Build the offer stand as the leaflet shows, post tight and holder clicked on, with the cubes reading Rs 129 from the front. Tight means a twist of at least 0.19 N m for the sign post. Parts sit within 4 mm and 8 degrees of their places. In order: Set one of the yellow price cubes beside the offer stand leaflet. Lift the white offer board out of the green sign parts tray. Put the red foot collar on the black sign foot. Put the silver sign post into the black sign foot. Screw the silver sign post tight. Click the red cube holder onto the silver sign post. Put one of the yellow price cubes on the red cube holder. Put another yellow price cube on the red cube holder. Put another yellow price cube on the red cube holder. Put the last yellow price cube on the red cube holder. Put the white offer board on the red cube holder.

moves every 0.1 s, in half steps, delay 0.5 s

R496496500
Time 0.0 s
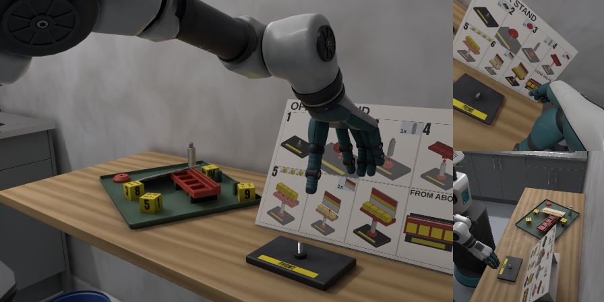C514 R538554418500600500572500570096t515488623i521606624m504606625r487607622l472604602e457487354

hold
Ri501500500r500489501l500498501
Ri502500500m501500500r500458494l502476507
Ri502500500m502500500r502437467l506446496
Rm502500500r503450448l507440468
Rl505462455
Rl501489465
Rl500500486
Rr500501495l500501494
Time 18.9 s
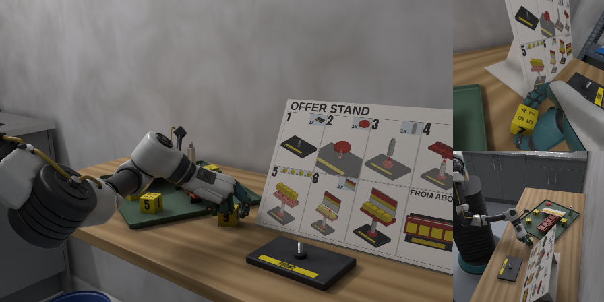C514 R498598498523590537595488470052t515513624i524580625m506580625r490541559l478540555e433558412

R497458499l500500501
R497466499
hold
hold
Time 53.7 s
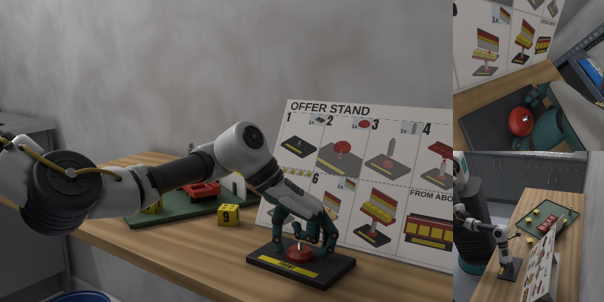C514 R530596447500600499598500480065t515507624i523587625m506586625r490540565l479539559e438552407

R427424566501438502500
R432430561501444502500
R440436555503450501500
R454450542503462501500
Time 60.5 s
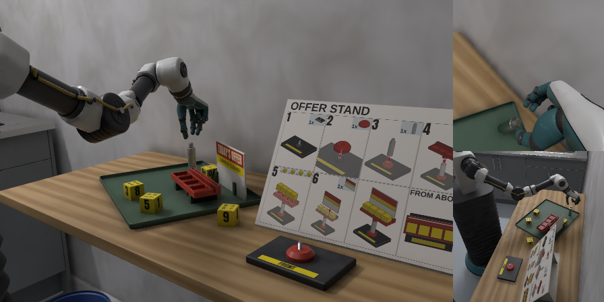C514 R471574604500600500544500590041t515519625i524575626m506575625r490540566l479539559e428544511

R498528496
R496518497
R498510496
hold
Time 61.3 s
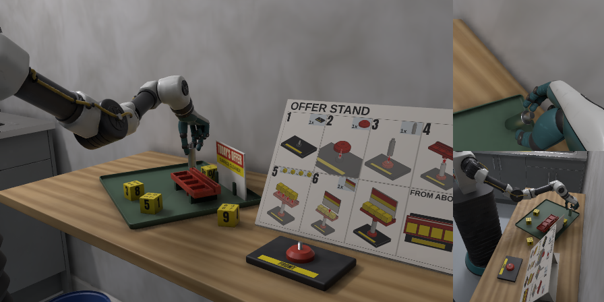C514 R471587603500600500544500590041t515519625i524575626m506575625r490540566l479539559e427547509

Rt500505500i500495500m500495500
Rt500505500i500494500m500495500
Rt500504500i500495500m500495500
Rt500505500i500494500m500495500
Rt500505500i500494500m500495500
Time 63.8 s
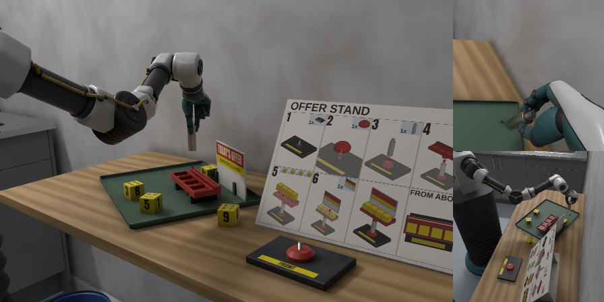C514 R472568598496600503509497600017t515531624i525563626m506562625r491541558l479540552e440542502

R472480451520434506500
R472484451523434507500
R474488455527438509500
R477490460527446509500
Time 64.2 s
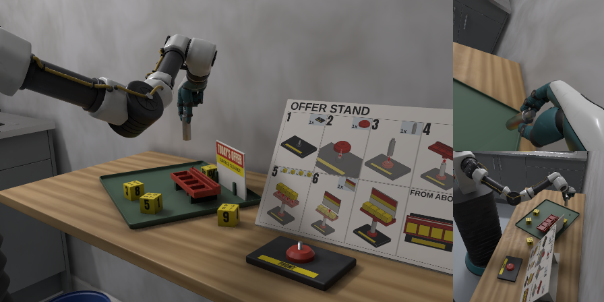C514 R469559590493599508464490593017t515531624i525563626m505562625r490541557l478541551e450537496

R481492469525456510500
R487492477517470507500
R492494484510482506500
hold
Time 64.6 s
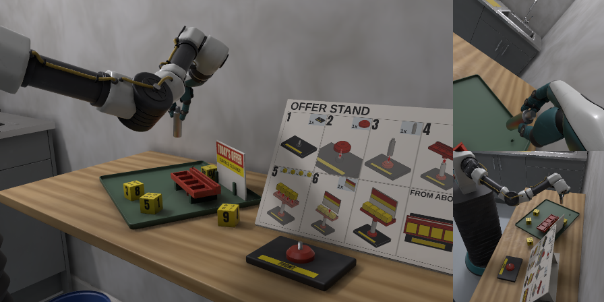C514 R464556582485597517429478567017t515530624i524563626m505561625r490543556l478541551e455533491

hold
hold
hold
hold
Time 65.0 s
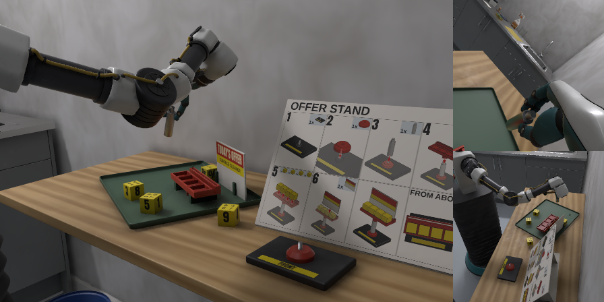C514 R460554577474593526414465538017t515530624i524563626m505561625r490543556l478541551e457531489

R496496497
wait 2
R496496495 B500500497
B500499490
B499498478
B499497466
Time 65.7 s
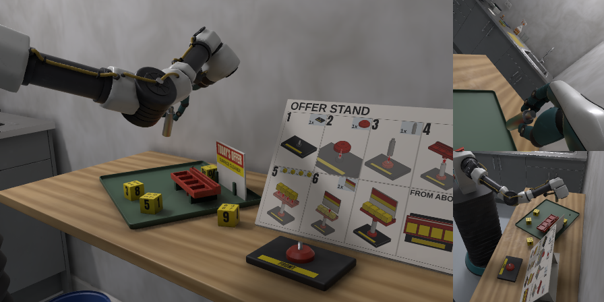C514 R460554576471592526414463535017t515530624i524563626m505561625r490543556l478541551e457530490

B498496454
B498494444
B497494436
B497493428
B497493423
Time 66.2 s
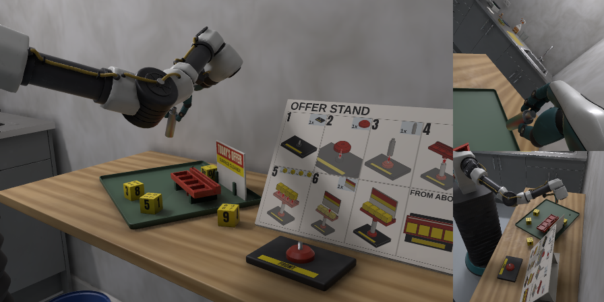C514 R464555572472592527415464537017t515530624i524563626m505561625r490543556l478541551e459530486

R495494498 B497492419
B497493417
B497493418
B497493420
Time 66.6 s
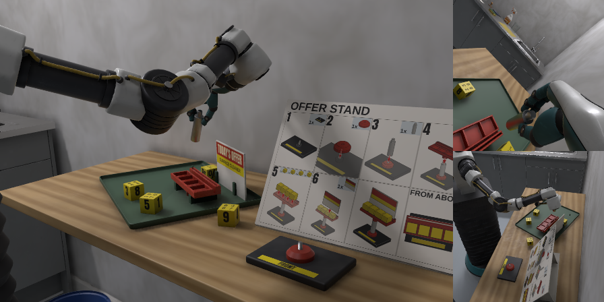C514 R484555552477592531421464550017t515530624i524563626m505561625r490543556l478541551e466530467

B497492424
B497493430
B497494437
Ri498487496m501494498 B498495446
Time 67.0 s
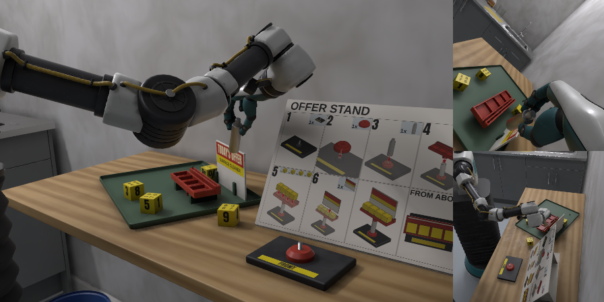C514 R508555516484592535435463566017t515530624i524563626m505561625r490543556l478541551e471530438

R494494501499500498500 B498496456
B499497467
B499498479
B500499490
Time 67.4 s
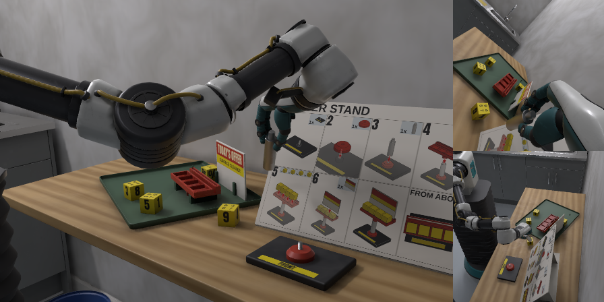C514 R523554478492592538451463579017t515530624i524563626m505561625r490543556l478541551e470530409

hold
hold
R498502501496500500500
R499508498490498498500
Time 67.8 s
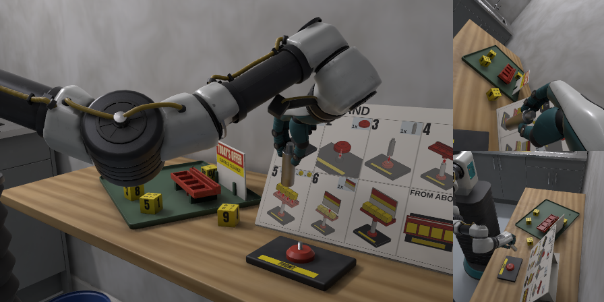C514 R527554453498592538462464585017t515530624i524563626m506562625r490543556l478541551e465530392

R502524499479498499500
R504536498470496497500
R505552502461496497500
R507560501455496495500
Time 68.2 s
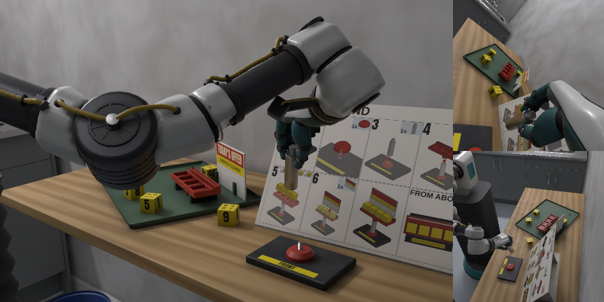C514 R527554450499592538463464586017t515530624i524563626m507562625r490543556l478541551e465530390

R505558502461496497500
R502550499470496497500
R499532498483498497500
R496520497
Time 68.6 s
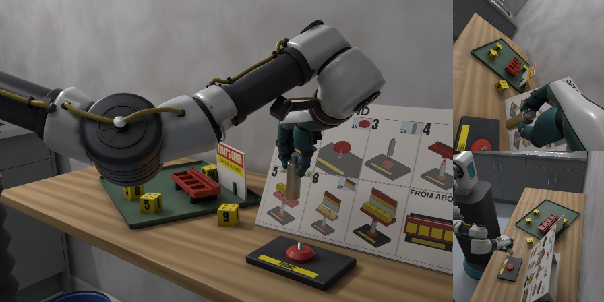C514 R528559449499596527462474589017t515530624i524563626m507562625r490543556l478541551e466532396

R496508497496500497500
hold
hold
hold
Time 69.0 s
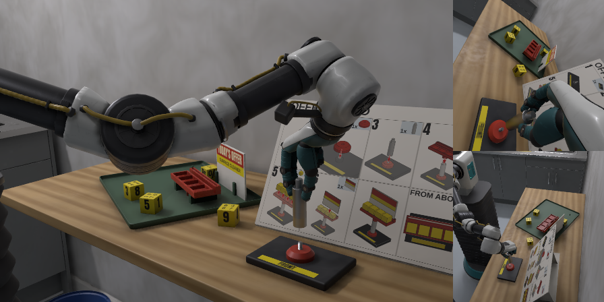C514 R530571449500600503459497591017t515530624i524563626m507562625r490543556l478541551e467533410

R494494501
hold
hold
hold
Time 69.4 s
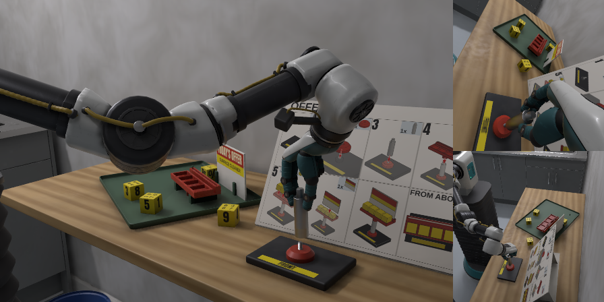C514 R531574448501600499459501591017t515530624i524563626m507562625r490543556l478541551e466534412

hold
hold
hold
hold
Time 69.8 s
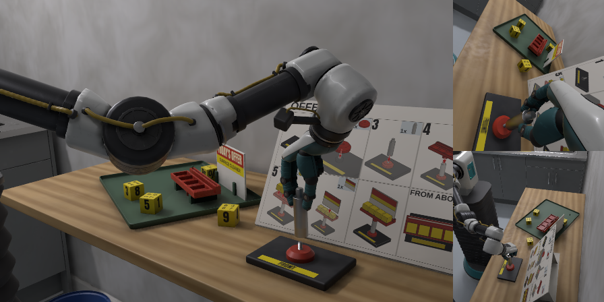C514 R531574449501600499458501591017t515530624i524563626m507562625r490543556l478541551e466534412

R496494497
Rt504518495
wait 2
R493496499501500502500
R493498499
R494500496501500502500
R495502498501500502500
R495502498
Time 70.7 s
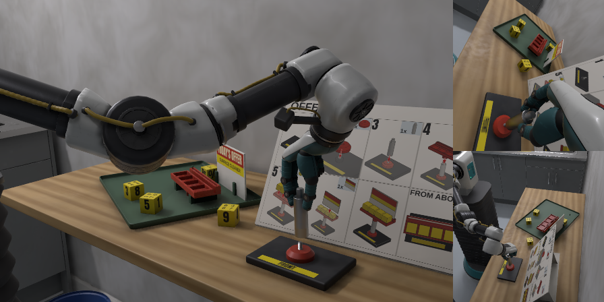C514 R531574448501600499459501591017t516530625i524563626m507561625r490543556l478541551e466534412

R493500499501500502500
R495498498
Rt501518494i498487495m499495498
hold
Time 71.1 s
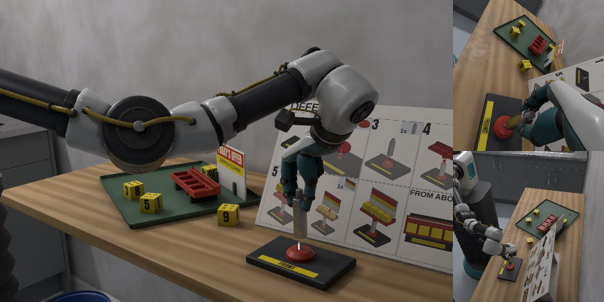C514 R530575448500600499459501591017t516530625i524563626m507561625r490543556l478541551e466534412

hold
R496496500
R496500502
R496504502499502498500
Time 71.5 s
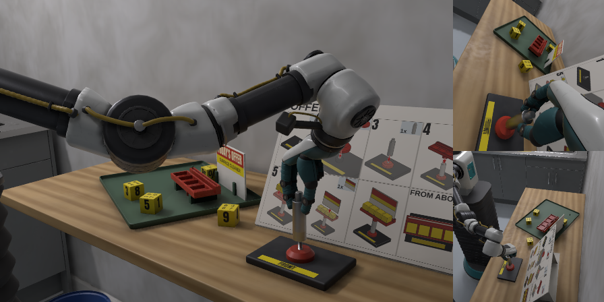C514 R530576448499600500459500591017t516530625i524563626m507561625r490543556l478541551e466533412

R496506500
R495506498
R495506498
R496508500
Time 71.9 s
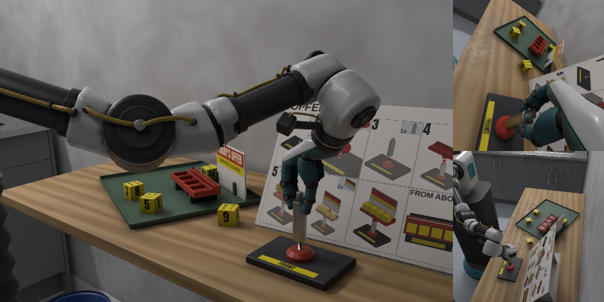C514 R530576448499600500458500591017t515530624i524562626m506561625r490543556l478541551e466533412

R496508500
R496504500
hold
Rt504518495
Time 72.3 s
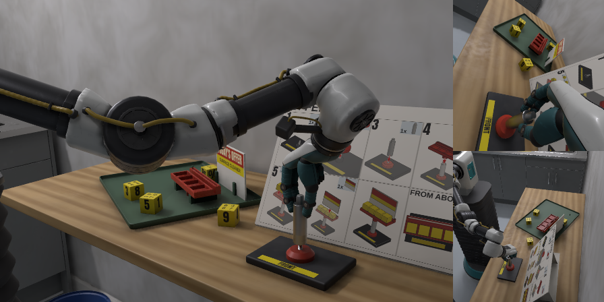C514 R530578448499600500459500591017t515530624i524562626m506561625r490543556l478541551e466534412

hold
hold
R495498498500524500500
R495498498500548500500
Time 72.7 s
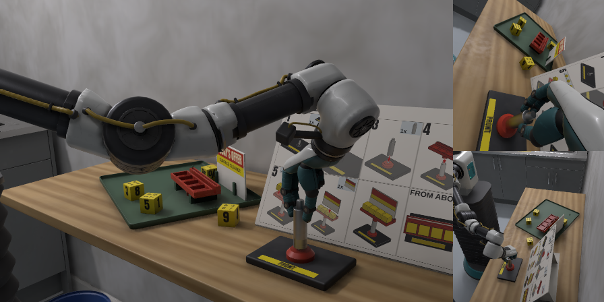C514 R531580448500600500459500591017t515530624i525562626m506561625r490543556l478541551e466534413

R494498496501564497500
R495498498501574497500
R495498498502584499500
R494498501503594501500
R494498501503596501500
R495498503502594499500
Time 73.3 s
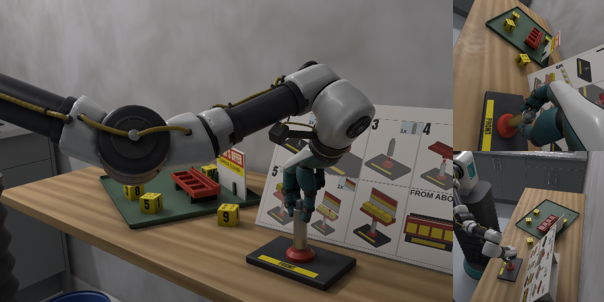C514 R531580448500600499472501596017t515530625i525562626m506561625r490543556l478541551e464538406

R495498503500598500500
R495498503500602500500
R495498503500608500500
R496498502500614500500
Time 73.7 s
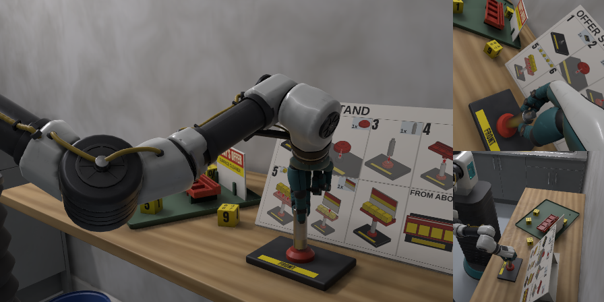C514 R530580447500600499524500597016t515531625i525563626m506562625r490543556l478541551e457544387

R496496502500618500500
R497496504499618498500
R497498504499618498500
R497496504497618499500
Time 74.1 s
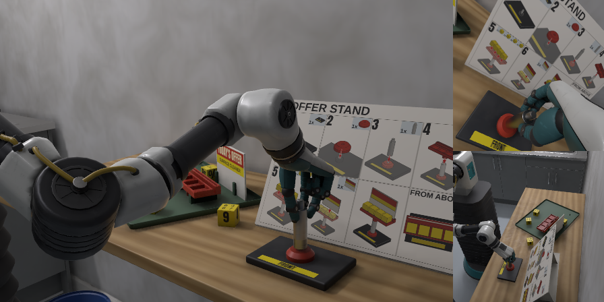C514 R530580447500600500577500564016t514531625i525563626m506562625r490543556l478541551e451550383

R498496501498620501500
R498496501498618501500
R498496501500616500500
R498496501497612499500
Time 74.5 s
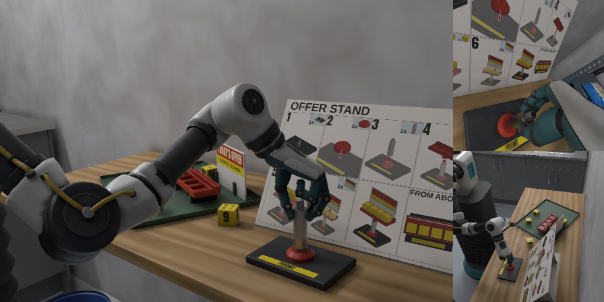C514 R530580447500600501600500495017t515530625i525562626m506561625r490543556l478541551e446562403

R498496501497598499500t506518494
R498496501497564499500
hold
R497496499
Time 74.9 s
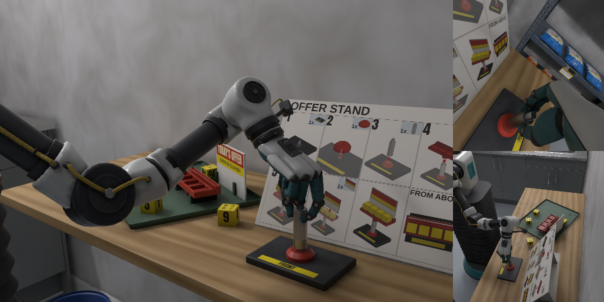C514 R530580448500600501569501427017t514530625i525562625m506561625r490543556l478541551e447559428

hold
Rt506517495
Rt503508498i498494498m500498499
R497496499500498500500t499500500i500501500m500501500
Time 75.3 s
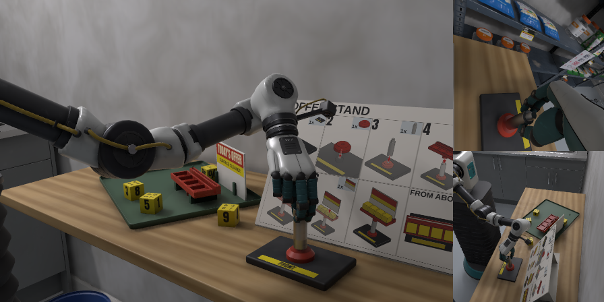C514 R530580448500600500513500401016t514530624i525562625m505562625r490543556l478541551e453545441

R498498501500476500500t500498500i500502500m500503500
R497498499500442500500t500496500i500504500m500504500
R497498499500414500500t500496500i500504500m500504500
R496496497502398499500
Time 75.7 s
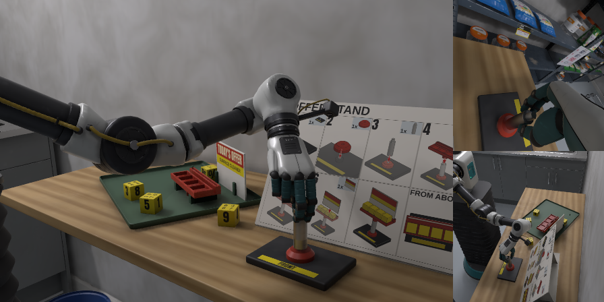C514 R530580448500600500511500401017t515530624i525562625m505561625r490543556l478541551e453544442

R497496499502388499500t501499500r500499502l501498502
R497496499499384498500r500498506l500498505
R496496500499384498500i499500500m501501500r500499504l501498505
R496496500500384500500r500497504l500500503
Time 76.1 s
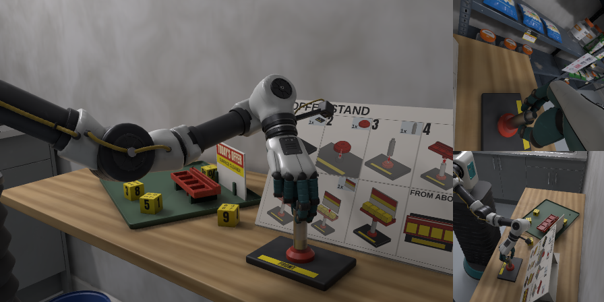C514 R530580448500600500527500404022t514528625i524565626m505565625r490543556l478541551e452549439

R497496499500384500500r500498504l500500502
R498496501502384499500l500500502
R498496501503384501500
R496494502503388501500r500501501l501500502
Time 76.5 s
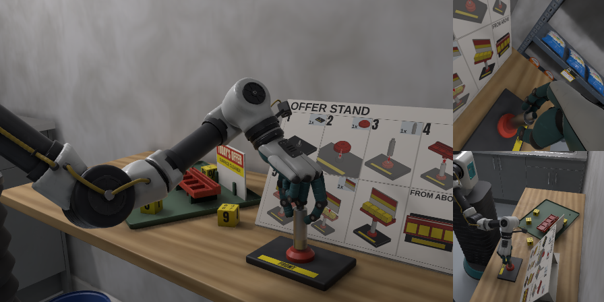C514 R530580448500600500583500444027t515525625i525568626m505567625r490542558l479540553e445561422

R498494501503394501500r500501501
R500496500503400501500r500501501
R502494499503406501500r500500501
R501496497501406502500
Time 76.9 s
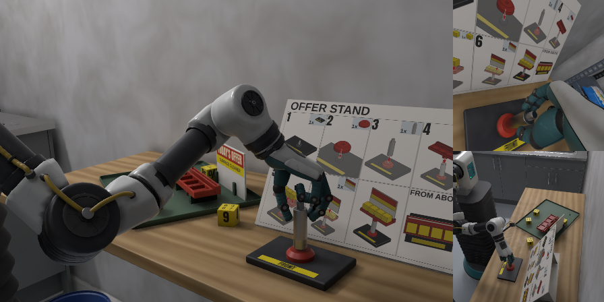C514 R530580448501600499598500517028t515525625i524568626m506568625r490539564l478539557e446560396

R501494497501406502500
R498496501501406502500
R499494503502412499500
R497496504502420499500
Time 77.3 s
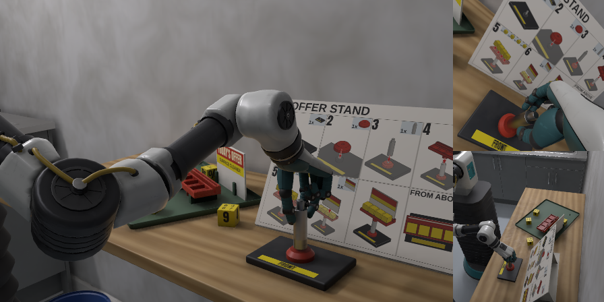C514 R530580448501600499563500577028t515525625i524568626m506568625r490540565l479539559e452548382

R496496502500428500500
R494494501500450500500
hold
R494496496
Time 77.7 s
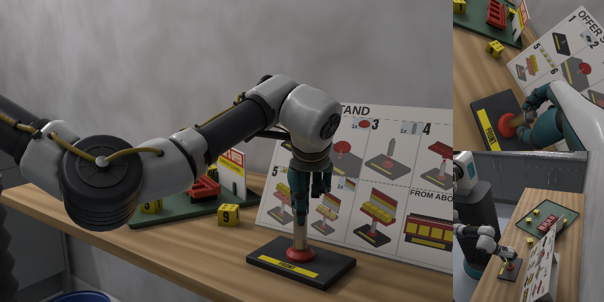C514 R530580447500600499507501600028t515525625i524568626m506568625r490540566l479539559e459543392

hold
hold
Rt500506500i500494500m500490500
R497496499497506499500
